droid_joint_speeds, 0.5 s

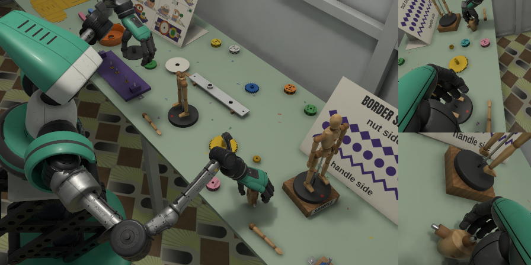R joints 85 65 -55 98 55 -78 45, 640 -365 57, 0 -1 -100, 95 -30 0, 46, tips 15 16 124, 21 77 126, 4 77 125, -12 78 122, -28 80 109. L joints 109 49 -38 115 113 -101 35, 390 112 297, -24 -13 -96, -69 72 8, 60, tips 15 -9 124, 21 -84 125, 4 -84 125, -13 -85 122, -27 -87 109. Torso joints 105. Base. Camera 255 -995 1126, 21 64 -74, 95 -31 0

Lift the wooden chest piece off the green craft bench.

[0.00, 0.00, 0.00, 0.00, 0.00, 0.00, 0.00, 0.71, 0.001, 0.015, 0.000, 0.000, -0.023, 0.000, 0.000, -0.020, 0.000, 0.000, -0.019, 0.000, 0.000, -0.023, 0.000, 0.30, -0.12, -0.09, -0.26, 0.09, -0.11, 0.02, 0.38, 0.000, 0.000, 0.000, 0.000, 0.000, 0.000, 0.000, 0.000, 0.000, 0.000, 0.000, 0.000, 0.000, 0.000, 0.000, 0.000, 0.000, 0.000, 0.000]
